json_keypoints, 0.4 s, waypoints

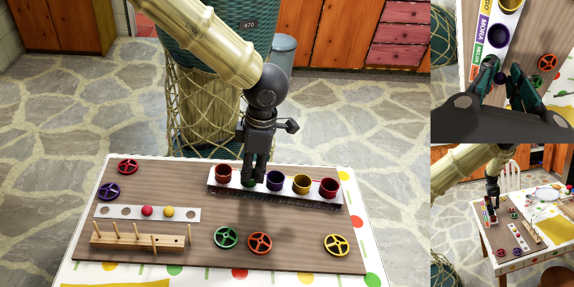R 620 -163 810, 0 -1 -100, 88 -48 1, 27. Camera 1096 -445 1401, -68 26 -68, 35 94 2
{"arm": {"points": [619.4, -162.6, 930.1, 599.2, -152.3, 809.9, 640.6, -174.7, 810.2]}}

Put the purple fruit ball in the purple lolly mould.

{"arm": {"points": [631.4, -91.6, 927.7, 611.6, -80.4, 807.5, 652.4, -103.5, 807.8]}}
